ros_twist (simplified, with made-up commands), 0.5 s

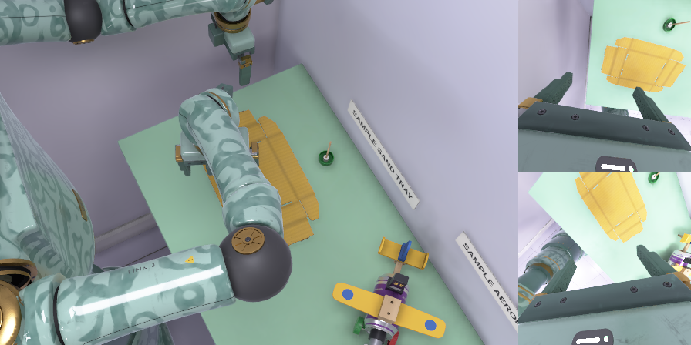R 396 -21 299, 9 5 -99, 93 -37 7, 110. L 525 224 245, 0 0 -100, 0 -100 0, 110. Base. Camera 213 -509 1383, 20 38 -90, 91 -41 3

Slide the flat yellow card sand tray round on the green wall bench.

right_twist: {linear: {x: -0.027, y: -0.016, z: -0.001}, angular: {x: -0.09, y: 0.11, z: -0.14}}
right_gripper: {position: 0.110}
left_twist: {linear: {x: 0.000, y: 0.000, z: 0.000}, angular: {x: 0.00, y: 0.00, z: 0.00}}
left_gripper: {position: 0.110}
cmd_vel: {linear: {x: 0.000, y: 0.000}, angular: {z: 0.000}}
